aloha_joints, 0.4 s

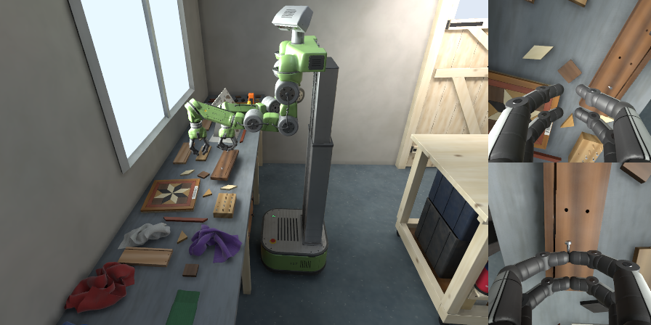R joints -35 -22 87 40 47 -130 81, 419 36 911, 0 0 -100, 100 2 0, 0, tips 19 -7 130, 18 6 131, -18 6 130, -18 -6 130. L joints 0 -3 86 27 55 -142 75, 542 201 985, 0 0 -100, -94 -34 0, 15, tips 19 15 146, 18 -16 146, -18 -16 146, -18 15 146. Torso joints 735. Base. Camera 114 1541 1729, 12 -85 -51, -99 -11 -5
[0.007, -0.061, 1.508, 0.467, 0.962, -2.472, 1.308, 0.12, 0.019, 0.015, 0.146, 0.018, -0.016, 0.146, -0.018, -0.016, 0.146, -0.018, 0.015, 0.146, -0.604, -0.392, 1.510, 0.695, 0.822, -2.270, 1.408, 0.00, 0.019, -0.007, 0.130, 0.018, 0.006, 0.131, -0.018, 0.006, 0.130, -0.018, -0.006, 0.130, 0.735, 0.000, 0.000, 0.000]

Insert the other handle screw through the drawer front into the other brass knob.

[0.010, -0.053, 1.519, 0.441, 0.987, -2.476, 1.332, 0.12, 0.019, 0.016, 0.146, 0.018, -0.016, 0.146, -0.018, -0.016, 0.146, -0.018, 0.015, 0.146, -0.594, -0.400, 1.511, 0.721, 0.823, -2.263, 1.395, 0.00, 0.019, -0.005, 0.128, 0.018, 0.001, 0.128, -0.018, 0.002, 0.127, -0.018, -0.002, 0.128, 0.735, 0.000, 0.000, 0.000]
